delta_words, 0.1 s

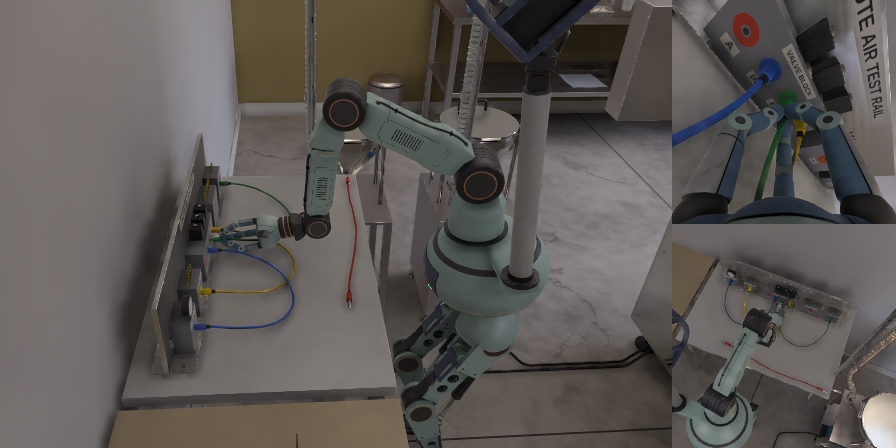R -277 952 1307, -98 20 -8, -17 -49 85, 3, tips 0 -8 147, 9 4 146, -10 6 147. Base. Camera 1856, 1 57 82, 100 -2 0

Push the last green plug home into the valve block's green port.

R left 8 down 3 near 1 tipright 1 open 39t500531477i463480465m537479465 B500500500
